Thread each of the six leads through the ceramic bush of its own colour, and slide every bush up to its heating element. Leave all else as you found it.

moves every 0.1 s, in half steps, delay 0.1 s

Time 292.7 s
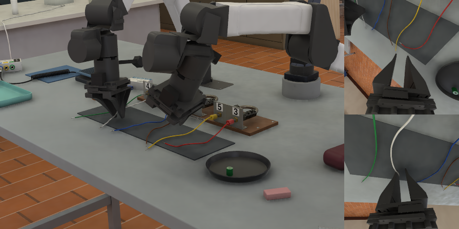C519 R462614577495599489590500457018 L497599528462588529571548449025

R474432509497540505500 L563474423460502484500
R465442513497550505500 L568474424463502482500
R456466528502558502500 L572478427463502480500
R451490539506564501538 L566474426462502484500
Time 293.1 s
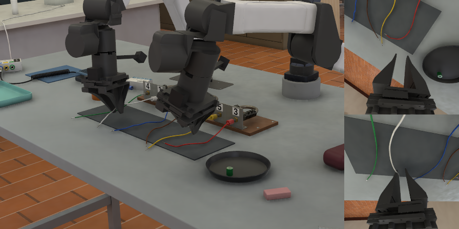C519 R460610577493599490583500444018 L504601519470594516575534443025

R449498541506566499500 L555470421457500489500
R450500537506566501500 L538466414454500497500
R445500532505566503500 L525468409453502501500
R434500523503564507500 L521474406453502501500
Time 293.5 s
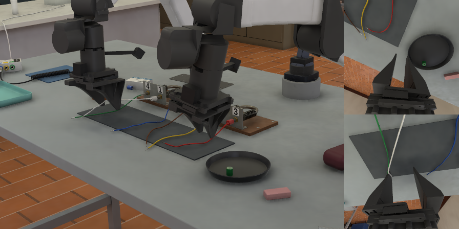C519 R455609584494600494564500423056 L512601511479598503577518439025

R428502524502564509500 L531490406458500498500
R422506523502564511500 L541500408462500494500
R419506518501558515500 L538500412467500500500
R418504510501550516500 L527496418471502504500
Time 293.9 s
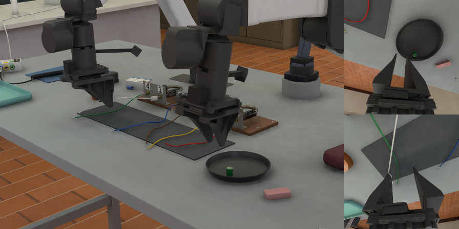C519 R451609589497600499540500408056 L517604501484598489577505437025

R434504501499538516500 L513488435474502507500
L501480453480502508500
hold
hold
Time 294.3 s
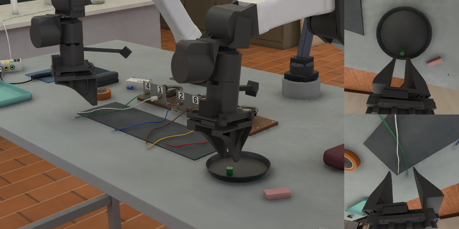C519 R443608591491600500524502403056 L521607494486597483577500437025

hold
hold
hold
hold
hold
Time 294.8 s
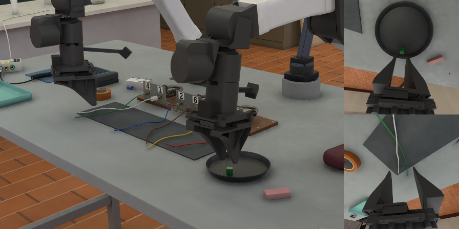C519 R443608591490600500522502402056 L520607494486597482577500437025

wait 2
R477512481495502505500
R473512470490500508500
R472512468
hold
R478508475
hold
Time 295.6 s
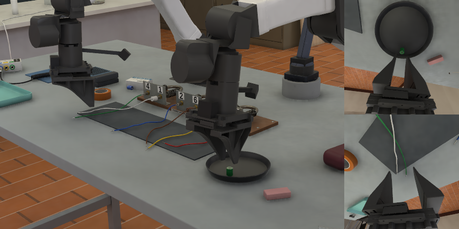C519 R442608589488599497522500403056 L520607494486597482577500437025

R485508483495500503500
hold
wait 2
R499530485498500500464 L495474485
R511548488503500496500 L495480485490500510500
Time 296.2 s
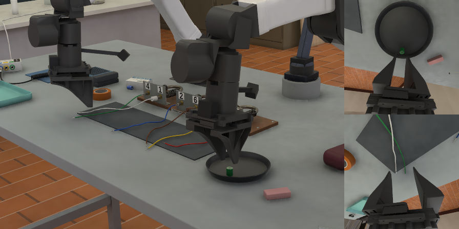C519 R441608589488599497522500403055 L520607494486597482577500437025

R515560487503502495500 L495486487
R518568489 L493488486492500511500
R516564493 L489486484
R507552493503502496500 L487484481
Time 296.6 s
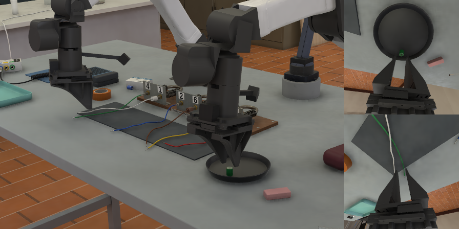C519 R443613587489599498523500403020 L521609494486597482577500437025

R504542493 L491484484
R502538492 L493484484
R504540493 L495484485
R505540495 L495480485
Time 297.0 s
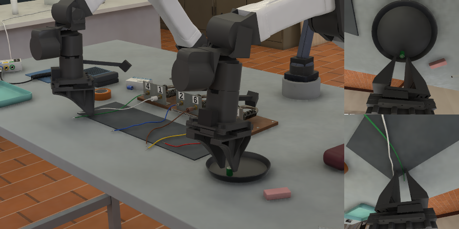C519 R443615587489599498522500403020 L520612494485597481577500437025

hold
hold
hold
hold
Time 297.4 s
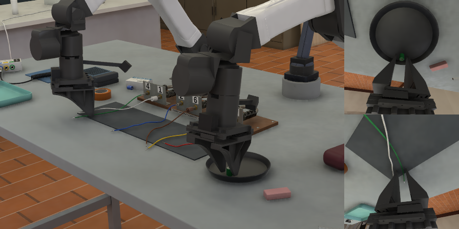C519 R443616587489599498522500403020 L520613494485597481577500437025

R505540495502500498480 L498478489495500505483
L501488496498500502500
L501490496
hold
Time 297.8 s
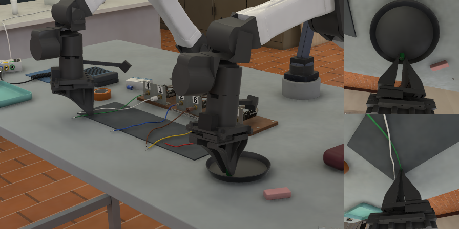C519 R442616588488599499522502403000 L520613494484597481577500437011

hold
L501488496498500502497
L501488496498500502497
L501488496498500502497
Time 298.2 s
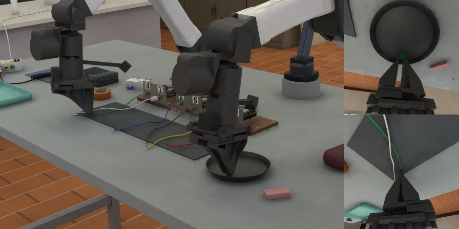C519 R442616588488599499522502403000 L520613494484597481577500437011

hold
hold
R512500492492488500500 L504484499506498501500
R516464493485476505500 L505474505513496498500
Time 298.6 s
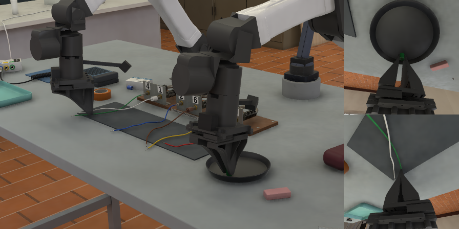C519 R442615588488599499522501403000 L520613494484597481577500437011

R524448493478464508500 L501456516520494500500
R532438492476452509500 L492446529526492503500
R531438486471446511500 L489466555535490501500
R531448480469442512500 L490490582544490497500
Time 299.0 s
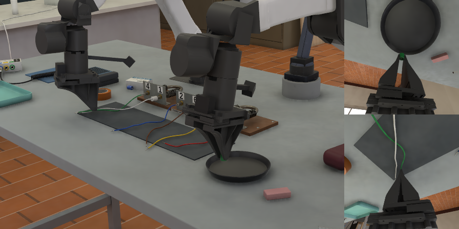C519 R446610589487599491537496407000 L516603494478596485578508438011

R531464480469440512500 L486506599550490494500
R535476480469438512500 L481508606552490494500
R535478480469438512500 L475506613552492496500
R535476478469438514500 L472500619551492498500
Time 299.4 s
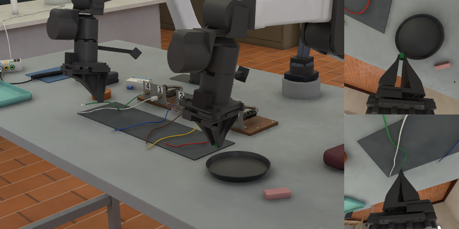C519 R451607589488597477558488420000 L512601504476597500579520442011

R531474476467438514500 L472494619549490498500
R529474475466438516500 L469484612549490502500
R531474476467438514500 L466484607547488501500
R535474477467438514500 L476486609549488500500
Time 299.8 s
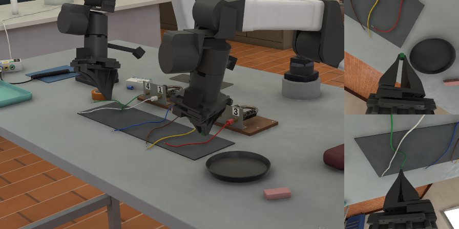C519 R456606588492593464577483438000 L506598517470594516579534449011

R535472477467438514500 L474472609549490502500
R535472478467438514500 L466450605545492511500
R537472479467438514500 L459432602542492517500
R537474481467438514500 L457428600539490518500
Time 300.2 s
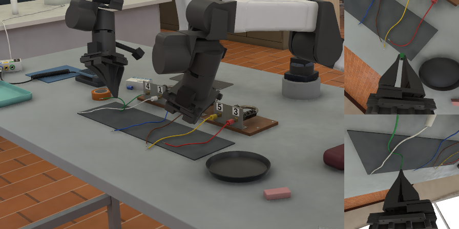C519 R460603587499588453590481461000 L503598530471590533581542459011

R538476481467438514500 L451420592538490524500
R542478482469438514500 L449420590538490524500
R549478490469440510500 L446418587537490528500
R558478497472440507500 L448426587538490524500
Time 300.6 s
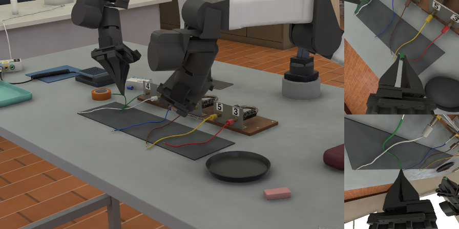C519 R466602586508583445597482487000 L498593542465581546581551471011

R559476500473440505500 L450430588538490522500
R560476498473440505500 L450430588540492524500
R560476498473438505500 L450428588540492524500
R561480500473438505500 L452428588540492524500
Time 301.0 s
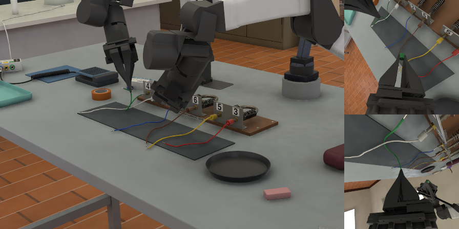C519 R471599585519577439598486513000 L494590553460571558580558484011

R559480502474440505500 L450426588538492524500
R557480501472440507500 L450430588538492524500
R546474495474446507500 L450444584533494521500
R536470491474452507500 L456460575527494518500
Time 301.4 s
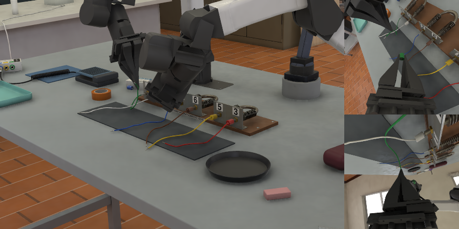C519 R476598584532571437592492538000 L488588565456560567578562496011

R526472491480464506500 L465464552
L477462532
L485456515
R508476491
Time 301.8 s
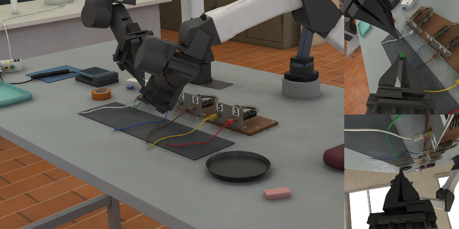C519 R478597584538568438587497550000 L485589571453554570577564502011

hold
hold
hold
hold
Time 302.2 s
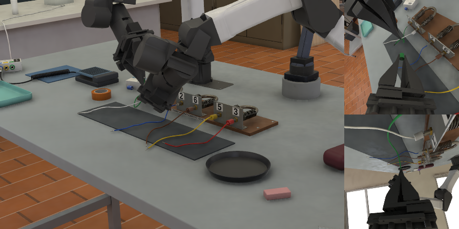C519 R478597584539568438586497551000 L484588571452553570576565503011

hold
hold
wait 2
R507494493500488510500 L507470507499508514500
R510508492506482520500 L511478506494514519500
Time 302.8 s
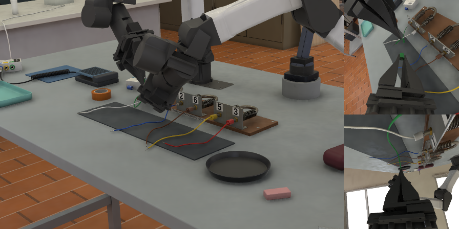C519 R478596584539568438586497551000 L484588571452553570576565503011

R516514491509474528500 L513480507491518525500
R514516493512474533500 L513480507490520529500
R505512495509480528500 L511480506491518525500
hold
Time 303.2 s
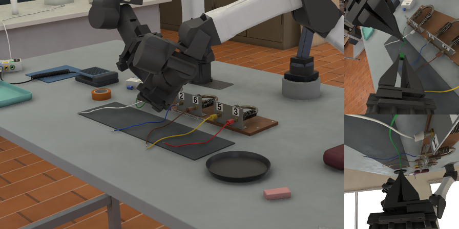C519 R482599582539574445579503561000 L485589571453553571571570496011

hold
R489500502502496511500
hold
hold
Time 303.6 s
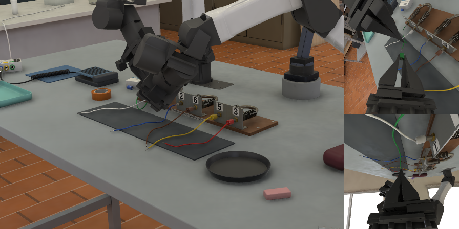C519 R482599582537576447578506563000 L485589571453552571569572493011

hold
hold
hold
hold
hold
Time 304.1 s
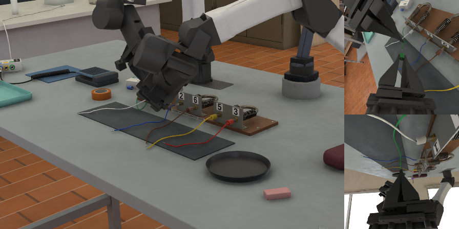C519 R482599582537576447578506563000 L485589571453552571569572492011

R492496488498500510500 L504480503498506510500
R490494478497500514500 L504484503495508513500
R490494469496500518500 L506488501493510517500
R491494465496500520500 L505488503492512519500
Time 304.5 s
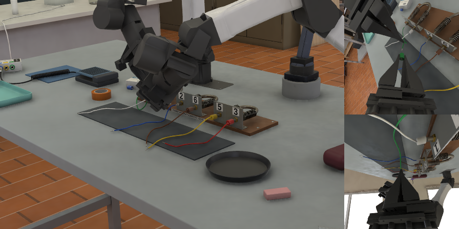C519 R482600582536578448577507564000 L486589571453552571567574490011

L504488503493510517500
R486492477495502513500
hold
hold
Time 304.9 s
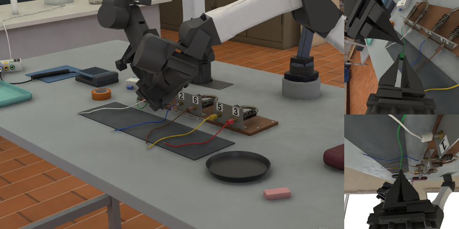C519 R482600580533579448576511564000 L486589571453552571564576487011

R486492487
R488492487 L502484502498504508500
hold
hold
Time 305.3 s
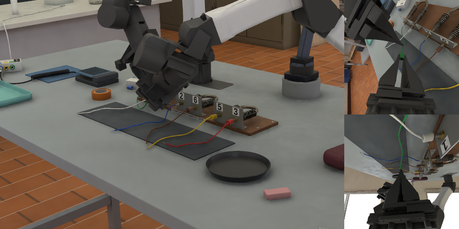C519 R482600579533579448576511564000 L486590571453552571563576486011

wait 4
R500490488494502501500 L498488500494502507500
R509488486493500494500 L497494495493500507500
R511488486
R511488486493500494500 L495494495493500507500
hold
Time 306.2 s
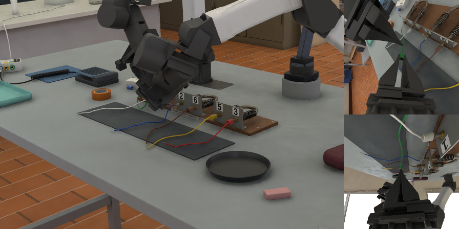C519 R482600579533578448576510564000 L486590571453553571563576485011

hold
hold
hold
hold
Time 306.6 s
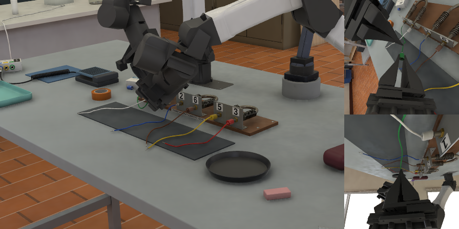C519 R483599579534578447577510563000 L486590571453553570562577485011

hold
hold
R511486486493498494500 L497494495493500507500
R513484484491496492500 L497496493490500508500
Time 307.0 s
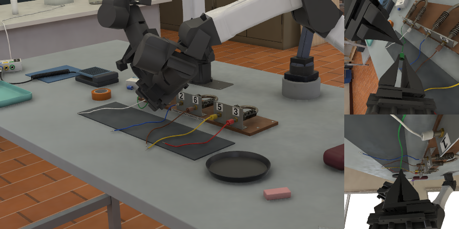C519 R483599579534578447577510563000 L486590571453553570562577484011

R515484485
hold
hold
hold
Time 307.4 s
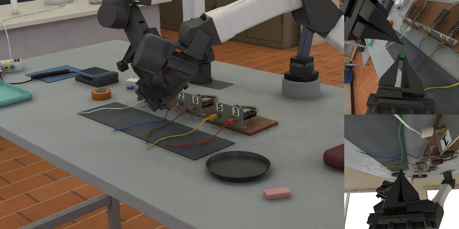C519 R484599579536576446576509564000 L486590570452554569562577483011

hold
hold
hold
hold
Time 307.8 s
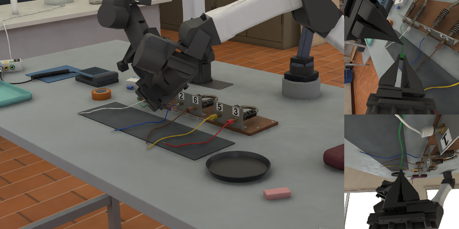C519 R484599578536576446576509564000 L486591570452554569562577483011

R505484476488498498500 L496488497500496500500
R502480468482496498500 L496486499503492495500
R503480466 L494484499505492495500
hold
hold
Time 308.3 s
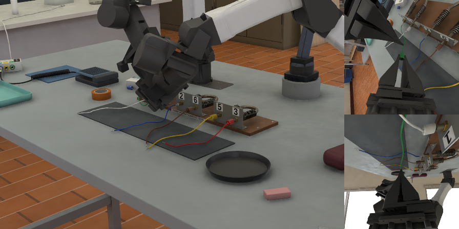C519 R484598577537574444576510564000 L486590570452554569563576485011

hold
hold
R502488482
R502488482492498500500
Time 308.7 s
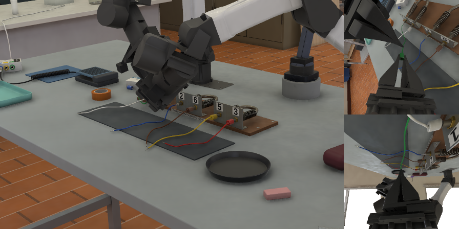C519 R484598576537574443576511564000 L486590570452554569565575486011

hold
hold
hold
hold
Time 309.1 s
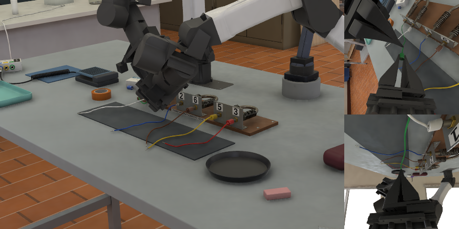C519 R484598576537574443576511564000 L486590570452554569565575486011

hold
R505488487492498498500 L495492505496496499500
R509488487 L491498513495494497500
R509488487493498496500 L490502518491494494500
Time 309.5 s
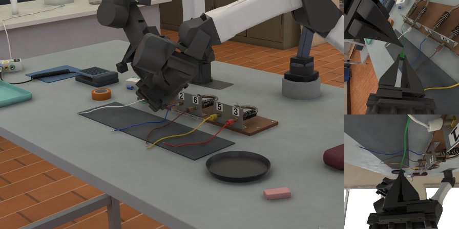C519 R484598576537573443576511564000 L486590571452554569565575486011

R509488487 L487504524491494494500
R509488487493498496500 L489502524
L490498518495496497500
hold
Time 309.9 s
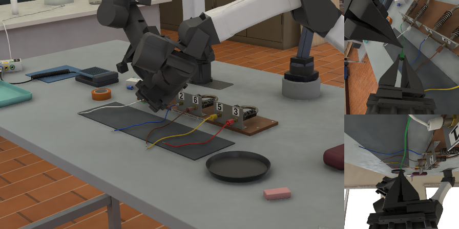C519 R484598576538573443576511564000 L485592573453557567567573485011

hold
hold
hold
hold
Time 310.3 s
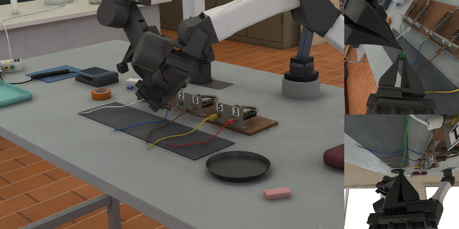C519 R485597576538573443576511565000 L485592574453558567568572485011

hold
R508488489495500495500 L497488505499504506500
R510488490495500493500 L500484508498510512500
R512486490494500491500 L502484509497512514500
